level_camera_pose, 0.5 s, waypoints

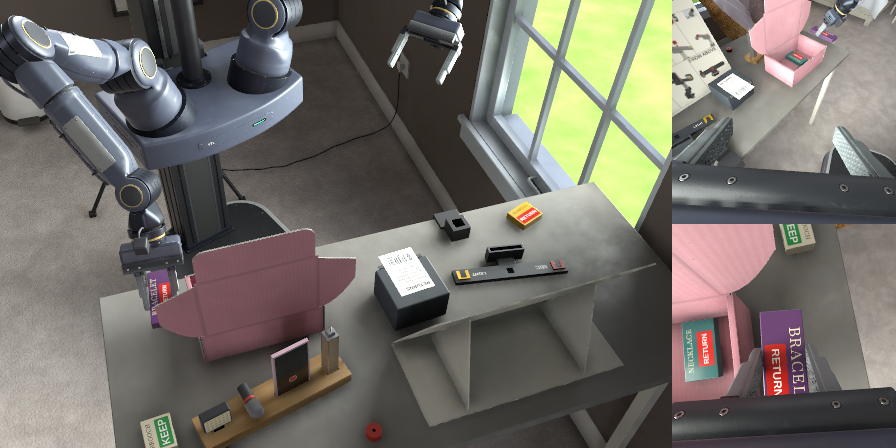R -329 1070 825, 11 88 -46, -97 0 -24, 45. L 181 847 1286, -45 56 -69, -82 3 57, 110. Base. Camera 1179, 1 72 69, 100 -1 0
R418768456511588454403500476045 L545712571455556431418503557110 B500500500

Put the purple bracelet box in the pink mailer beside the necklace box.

R444757463513588455404500472039
